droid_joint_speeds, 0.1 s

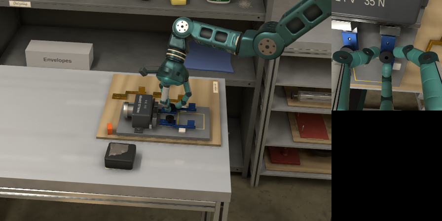R joints -31 33 60 40 -89 96, 457 309 958, 0 0 -100, 44 -90 0, 26, tips 0 -22 152, 19 11 152, -18 10 151. Torso joints 845. Base. Camera -679 1230 1925, 65 -51 -56, -60 -80 3

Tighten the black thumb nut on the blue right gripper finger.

[0.00, 0.00, 0.00, 0.00, 0.00, 0.00, 0.80, 0.000, -0.016, 0.011, 0.000, 0.000, 0.000, -0.023, 0.010, 0.010, 0.000, 0.000, 0.000, 0.00]
